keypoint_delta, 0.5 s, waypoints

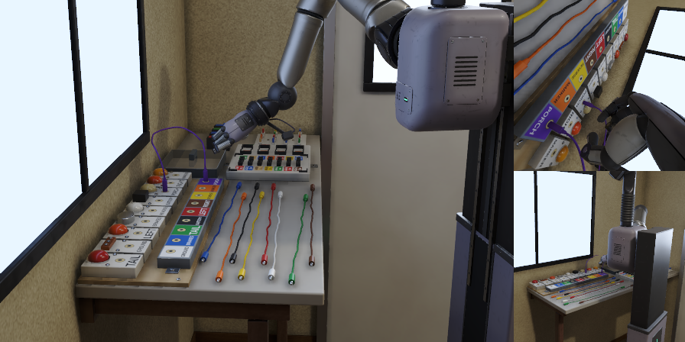R -92 433 1665, -63 66 42, -51 5 -86, 11, tips 14 23 90, 14 56 92, 6 37 62, -8 34 56. Base. Camera 543, 0 28 96, 100 0 0

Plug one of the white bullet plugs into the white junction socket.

R529491497517514501547542491t499500500i500501500m500500500r500500500 B500501500
